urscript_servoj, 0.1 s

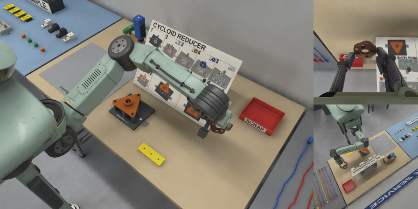R joints -1 113 80 99 -87 -101 -98, 632 -384 132, 47 1 -88, -1 100 0, 57. Torso joints 585. Base. Camera 123 -552 831, 47 43 -77, 65 -76 -2
servoj([-0.0182, 1.9773, 1.3911, 1.7253, -1.5152, -1.7573, -1.7044])
rq_move(134)
set_torso([0.585])
set_base([0.000, 0.000, 0.0000])

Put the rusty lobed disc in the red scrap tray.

servoj([-0.0198, 1.9774, 1.3898, 1.7254, -1.5152, -1.7571, -1.7034])
rq_move(154)
set_base([0.000, -0.020, 0.0000])
